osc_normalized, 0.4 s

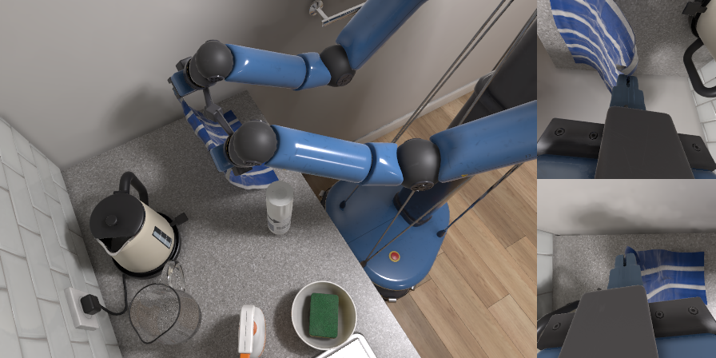R 646 -396 229, 31 -53 -79, -95 -21 -23, 2. L 635 -169 228, 17 -48 -86, 99 6 16, 2. Camera 727 248 971, -19 -39 -90, -88 48 -2

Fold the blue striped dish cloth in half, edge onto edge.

[0.107, -0.002, -0.477, 0.125, 0.107, -0.022, 0.92, 0.097, -0.007, -0.478, 0.169, -0.008, 0.004, 0.90]
